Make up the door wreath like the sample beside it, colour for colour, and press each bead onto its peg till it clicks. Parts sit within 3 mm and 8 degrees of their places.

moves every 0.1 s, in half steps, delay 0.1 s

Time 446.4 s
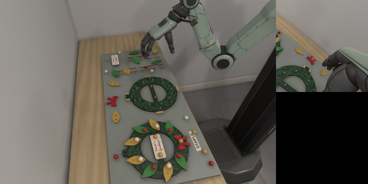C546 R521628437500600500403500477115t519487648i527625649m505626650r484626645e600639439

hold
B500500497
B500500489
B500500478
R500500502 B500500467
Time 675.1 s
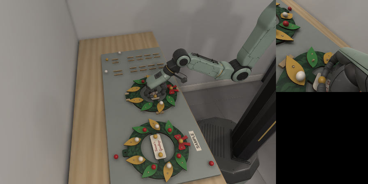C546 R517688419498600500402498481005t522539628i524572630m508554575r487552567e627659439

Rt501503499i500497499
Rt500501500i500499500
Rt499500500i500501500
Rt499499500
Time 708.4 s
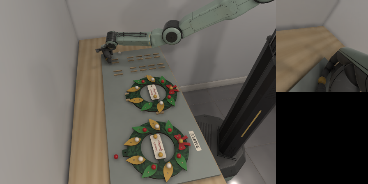C546 R439692512499600502457498590006t522537628i524572630m508552580r487549572e540618467

R505456497500498500500t500502500i500498500m500501498r500501498
R512454488500496500500m500501501r500501500
R524464478500494500500m500500503r500500501
R534474469500492498500i500497499
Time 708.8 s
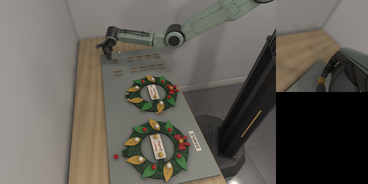C546 R441683510498600502455498589007t522537629i524572631m508553578r487551570e543622465

R536478463500490498500i501497498
R546486455500488498500t501504498m500501499
R556494446498486500500i501496498m500501498r500501499
R565500438498484500500m500501497r500501498
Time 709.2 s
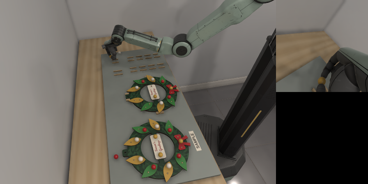C546 R449679502498600502449497586006t522537629i524572630m508553580r487550571e553634461

R572500431500482498500t500505499r500501497
R577502428500482498500m500500498
R577502426498480498500
R577502426498480498500
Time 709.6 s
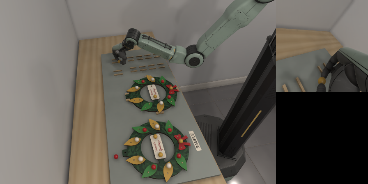C546 R467679486498600502437497577006t522537629i524572630m508554576r487551568e570647455

R575502425498480498500
R575504425498480498500
R577502426500480498500
R577502426500480498500
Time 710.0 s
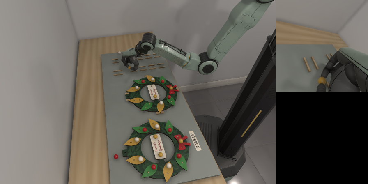C546 R483679469498600502425497567006t522537629i524572630m508554576r487551568e587655450

R577502426498480498500
R577502426498480498500
R577502426498480498500
R570506431498482498500
